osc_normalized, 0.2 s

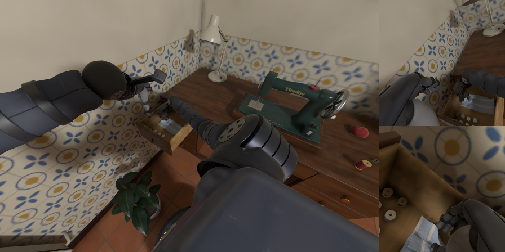R 620 -487 673, 0 0 -100, 100 0 0, 26, tips 15 26 124, 21 67 125, 4 68 125, -13 68 122, -28 70 109. L 432 -283 1048, 5 -22 -97, -68 70 -20, 96, tips 15 12 123, 21 -106 124, 4 -106 125, -13 -107 122, -28 -104 102. Camera 95 -64 1349, 37 -53 -76, -82 -58 0

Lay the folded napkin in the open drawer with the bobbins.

[-0.017, 0.003, 0.084, 0.000, 0.000, 0.000, 0.45, 0.000, 0.000, 0.000, 0.000, 0.000, 0.000, 0.000, 0.000, 0.000, 0.000, 0.000, 0.000, 0.000, 0.000, 0.000, 0.000, 0.000, 0.000, 0.000, 0.000, 0.000, -1.00, 0.000, 0.000, 0.000, 0.000, 0.000, 0.000, 0.000, 0.000, 0.000, 0.000, 0.000, 0.000, 0.000, 0.000, 0.000]
